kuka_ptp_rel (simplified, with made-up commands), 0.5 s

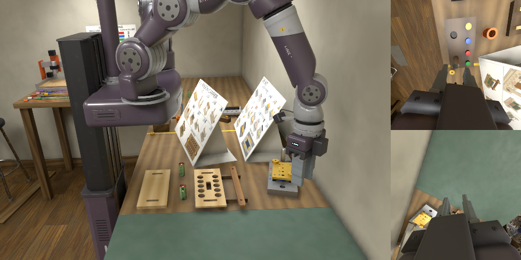R joints 22 43 18 91 1 27 26, 451 -343 1078, 1 1 -100, -75 -66 -1, 32. L joints 101 47 29 96 1 8 -27, -3 531 989, 0 -1 -100, 96 -26 1, 39. Torso joints 938. Base. Camera 188 -994 1488, 0 92 -39, 100 -2 -3

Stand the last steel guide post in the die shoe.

L: PTP_REL {A1 -0.11, A2 5.37, A3 0.69, A4 -4.05, A5 0.06, A6 -1.99, A7 0.04}
L: GRIP(33.6)
